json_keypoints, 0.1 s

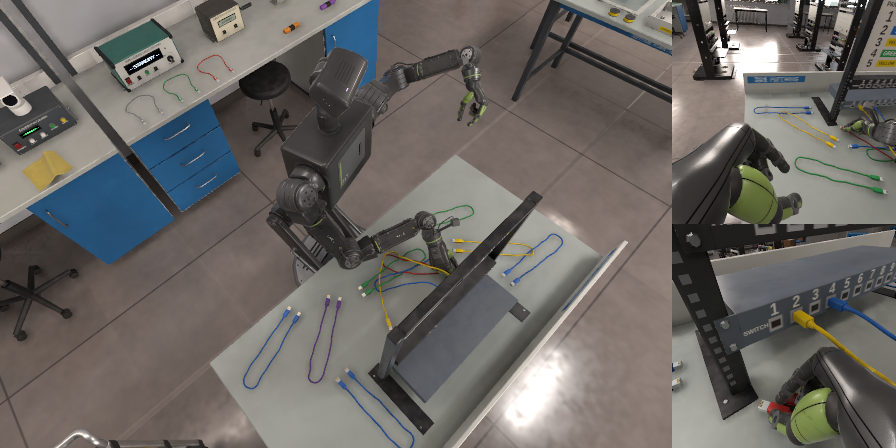R 537 -10 22, 59 24 -77, 38 -92 1, 0, tips 16 35 124, 16 57 126, 7 43 74, -10 40 66, -21 39 60. L 333 421 287, -11 -63 -77, -99 17 1, 14, tips 15 -27 125, 15 -67 126, 6 -44 74, -10 -40 66, -22 -39 59. Base. Camera 508 -659 1322, -30 40 -87, 85 52 -6
{"right": {"points": [466.7, -38.4, 114.7, 533.6, -0.7, 21.9, 541.2, -19.2, 22.1], "thumb": [15.5, 35.4, 124.4], "index": [16.2, 56.7, 125.8], "middle": [6.6, 43.4, 74.0], "ring": [-9.7, 40.4, 65.9], "little": [-21.3, 39.5, 59.5]}, "left": {"points": [347.1, 497.0, 378.9, 316.7, 424.2, 287.0, 350.0, 418.4, 286.7], "thumb": [14.7, -26.7, 124.8], "index": [15.5, -67.3, 125.7], "middle": [6.2, -43.7, 74.2], "ring": [-10.3, -40.1, 65.8], "little": [-21.7, -38.7, 59.5]}, "base": [0.0, 0.0, 0.000]}

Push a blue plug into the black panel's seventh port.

{"right": {"points": [466.2, -38.5, 113.0, 532.5, -0.6, 19.9, 540.3, -19.4, 20.1], "thumb": [15.5, 43.4, 122.5], "index": [17.2, 49.7, 123.8], "middle": [6.6, 43.4, 71.0], "ring": [-9.7, 40.4, 62.9], "little": [-21.3, 39.5, 56.5]}, "left": {"points": [347.2, 496.6, 379.0, 316.9, 423.8, 287.0, 350.2, 418.1, 286.7], "thumb": [14.8, -26.7, 124.8], "index": [15.4, -67.6, 125.7], "middle": [6.1, -44.1, 73.6], "ring": [-10.3, -40.0, 65.8], "little": [-21.4, -38.7, 59.5]}, "base": [-0.1, -0.1, 0.000]}
